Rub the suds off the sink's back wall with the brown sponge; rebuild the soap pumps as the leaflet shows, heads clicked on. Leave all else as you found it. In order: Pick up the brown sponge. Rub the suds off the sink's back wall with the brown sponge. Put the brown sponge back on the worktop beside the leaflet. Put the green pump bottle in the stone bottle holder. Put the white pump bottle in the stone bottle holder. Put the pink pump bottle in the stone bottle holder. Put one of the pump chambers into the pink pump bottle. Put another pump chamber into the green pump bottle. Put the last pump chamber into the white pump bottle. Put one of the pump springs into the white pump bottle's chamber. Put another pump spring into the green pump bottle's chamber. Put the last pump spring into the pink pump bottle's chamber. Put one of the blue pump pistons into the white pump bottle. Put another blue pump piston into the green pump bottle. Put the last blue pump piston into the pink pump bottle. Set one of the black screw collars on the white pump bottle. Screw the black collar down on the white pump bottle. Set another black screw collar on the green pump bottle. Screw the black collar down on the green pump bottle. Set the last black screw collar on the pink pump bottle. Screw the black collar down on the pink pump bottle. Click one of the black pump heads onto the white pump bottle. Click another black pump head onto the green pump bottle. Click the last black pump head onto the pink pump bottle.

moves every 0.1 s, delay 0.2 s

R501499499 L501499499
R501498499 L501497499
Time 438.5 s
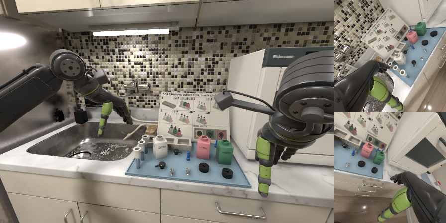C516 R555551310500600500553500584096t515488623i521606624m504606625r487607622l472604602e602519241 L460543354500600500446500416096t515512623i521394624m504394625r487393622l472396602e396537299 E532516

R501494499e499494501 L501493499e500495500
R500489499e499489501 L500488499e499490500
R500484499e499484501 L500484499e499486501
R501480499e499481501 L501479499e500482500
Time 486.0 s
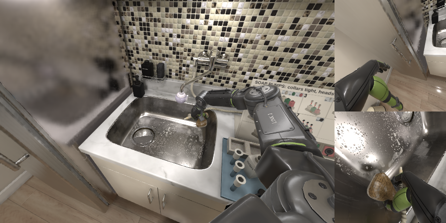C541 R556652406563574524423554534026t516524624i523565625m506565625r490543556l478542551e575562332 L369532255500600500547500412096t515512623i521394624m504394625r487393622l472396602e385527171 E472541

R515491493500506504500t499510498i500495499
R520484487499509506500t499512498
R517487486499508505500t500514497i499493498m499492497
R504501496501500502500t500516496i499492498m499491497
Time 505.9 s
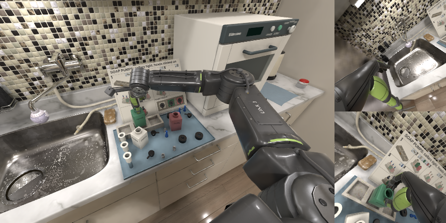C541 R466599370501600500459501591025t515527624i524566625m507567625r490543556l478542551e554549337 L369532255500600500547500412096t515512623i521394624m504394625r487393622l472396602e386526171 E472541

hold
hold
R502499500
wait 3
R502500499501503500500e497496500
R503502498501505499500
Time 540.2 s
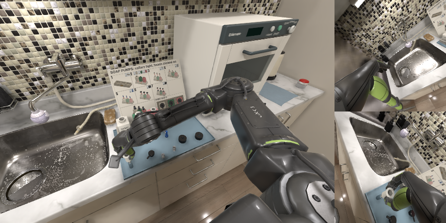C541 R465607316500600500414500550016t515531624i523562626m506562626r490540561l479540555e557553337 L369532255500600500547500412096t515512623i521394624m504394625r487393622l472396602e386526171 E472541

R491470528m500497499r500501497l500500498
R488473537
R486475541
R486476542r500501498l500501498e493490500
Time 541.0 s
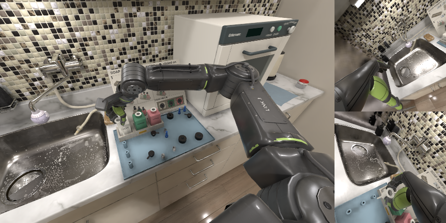C541 R454585346501600499413501550016t515531624i523562625m507562625r490541556l478541551e552543337 L369532255500600500547500412096t515512623i521394624m504394625r487393622l472396602e386527171 E472541

R490507533
R495520519
R500528506
R502526500
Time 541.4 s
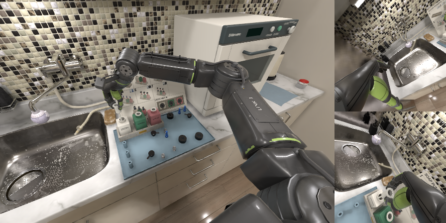C541 R449588360501600499413501550017t515530624i523562626m507562626r490543556l478542551e546546337 L369532255500600500547500412096t515512623i521394624m504394625r487393622l472396602e386527171 E472541

R502518499
R501509499
hold
hold
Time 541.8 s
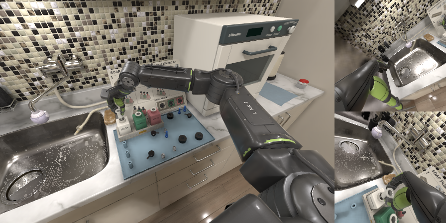C541 R449596360500600500413501550017t515530624i523562626m507562626r490543556l478542551e546551337 L369532255500600500547500412096t515512623i521394624m504394625r487393622l472396602e386527171 E472541

hold
hold
R503501500502501502500
R504504501504500504500
R504506500
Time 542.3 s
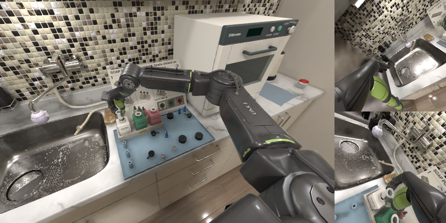C541 R449597361499600501414499551017t515530624i523562626m507562626r490543556l478542551e547551337 L369532255500600500547500412096t515512623i521394624m504394625r487393622l472396602e386527171 E472541

R503508499501500501500e501502501
R501510499e499501500
R501510500
R501506500
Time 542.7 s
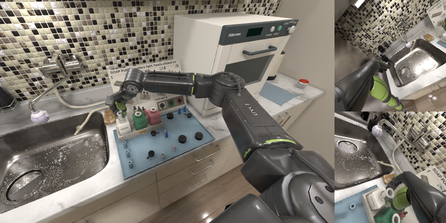C541 R449600361497600504414495550016t515530624i523562626m507562626r490543556l478542551e549552337 L369532255500600500547500412096t515512623i521394624m504394625r487393622l472396602e386527171 E472541

hold
hold
Rt500505499i500497499
Rt500502500i500499500m500499500
Rt500499500i500501500m500501500
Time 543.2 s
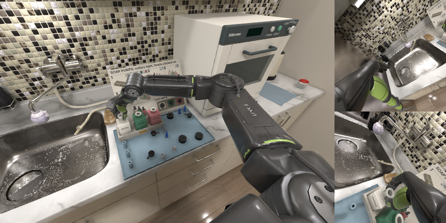C541 R449602361497600504414495550017t515530624i523562626m507562626r490543556l478542551e549553337 L369532255500600500547500412096t515512623i521394624m504394625r487393622l472396602e386527171 E472541

Rt500497500i500503500m500503500
Rt500495500i500505500m500505500
Rt500489500i500512500m500512500r500498504l501498503
Rt500492500i500510500r500499504l500499503
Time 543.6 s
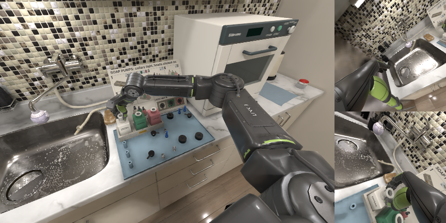C541 R449602361497600504414495550021t515528625i524564626m507564626r490543556l478542551e549553337 L369532255500600500547500412096t515512623i521394624m504394625r487393622l472396602e386527171 E472541

Ri500506500r500498507l500499504
Rm500501500r500500504
Rr500500503l501498504
R502498499r500500502
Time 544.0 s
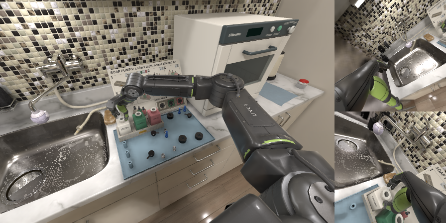C541 R449602361497600504414495550040t515519625i524574626m507575626r490541562l478541555e549553337 L369532255500600500547500412096t515512623i521394624m504394625r487393622l472396602e386527171 E472541

R506495497r500500502l501499503
R512492495t500506500i500494500m500495500r500499503
R526493490t501505499i500497499m500497499r500499501
R539496485499500499500t500505500i500496500m500496500r500500501
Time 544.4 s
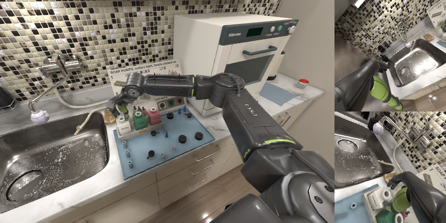C541 R451601360497600504414495550040t515519625i524574626m507574626r490541565l479539559e551552337 L369532255500600500547500412096t515512623i521394624m504394625r487393622l472396602e386527171 E472541

R546502483t500503499i500498499m500497499
R546508482t500501500i500498500m500498500
R546514482498500499500t500503500i500498500m500498500r500500499
R545516482t500498500i500501500m500501500r500499500
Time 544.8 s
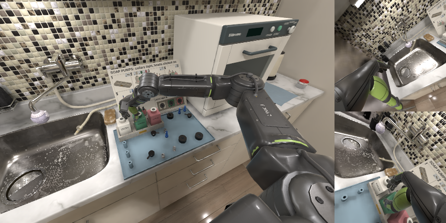C541 R469602353497600504414496550028t515525624i524569625m507569625r490541566l479539559e569553334 L369532255500600500547500412096t515512623i521394624m504394625r487393622l472396602e385527171 E472541

R544518482t500499500i500500501m500501500e539502484
R544518482499500499500i500501500m500501500
R544519482498500499500
R543521483r500501500
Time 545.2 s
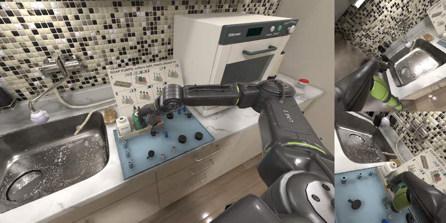C541 R486608346498600502414497551030t515525624i524569626m507569625r490540566l479539559e588554327 L369532255501600500547500412096t515512623i521394624m504394625r487393622l472396602e386526171 E472541

R540522484499500499500
R536521485
R527517489499500499500i500499500
R517511494
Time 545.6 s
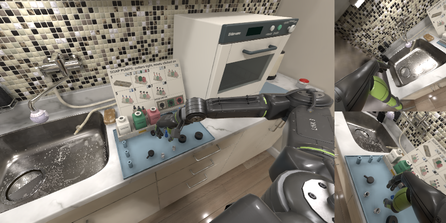C541 R504617339499600501414499551030t515525624i524569625m507569625r490540566l479539559e603557316 L369531255500600500547500412096t515512623i521394624m504394625r487393622l472396602e385526171 E472541

R508505497
hold
hold
hold
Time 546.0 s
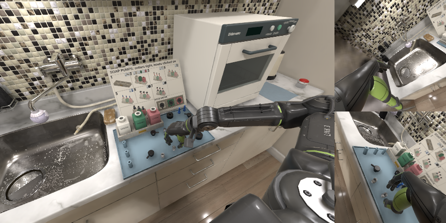C541 R511622337500600500414500551029t515525624i524568625m507569625r490540566l479539559e606557313 L369531255500600500547500412096t515512623i521394624m504394625r487393622l472396602e385526172 E472541

hold
hold
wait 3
R500506500
R500512501t500504500i500496500m500495500
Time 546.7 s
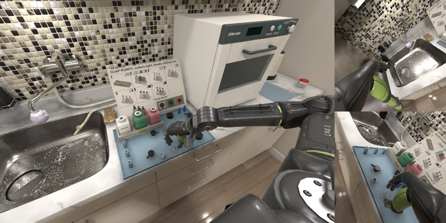C541 R511622337500600500414500551029t515525624i524568625m507569625r490540566l479539559e606557313 L369531255500600500547500412096t515512623i521394624m504394625r487393622l472396602e385526171 E472541

R501513501
R501511500i500496500m500495500
R501507500t500503500i500496500m500495500
Rt500503500i500496500m500495500
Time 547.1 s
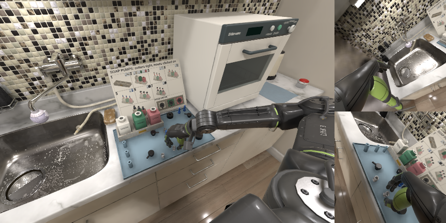C541 R511627337500600500414500551021t515528624i524565625m507564625r490540566l479539559e605558313 L369531255500600500547500412096t515512623i521394624m504394625r487393622l472396602e385526171 E472541

Rt500503500i500495500m500495500
Rt500503500i500495500m500495500
Rt500503500i500495500m500495500
R500498500t500503500i500495500m500495500
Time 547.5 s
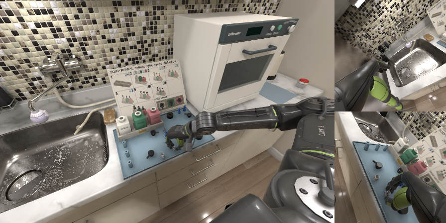C541 R511628337500600500414500551011t515532624i524558625m507557625r490540566l479539559e605559314 L369531255500600500547500412096t515512623i521394624m504394625r487393622l472396602e385526171 E472541

R495494501t500499500i500498500m500499500
R488488504t500504499i499498499m500499499r500500499
R479478508t500508498i499498499m499498498r500500497l500500497
R470471512t500507498l501500497e476492521
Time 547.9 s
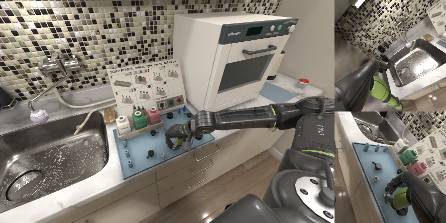C541 R507624339500600500414500551009t515532624i524556625m507555625r490540566l479539559e603558315 L369531255500600500547500412096t515512623i521394624m504394625r487393622l472396602e385526172 E472541

R464468514t500505499m500498499r500500497
R462469515i499497499r500500497l500501498
R460472515
R459474515r500501498l500501498
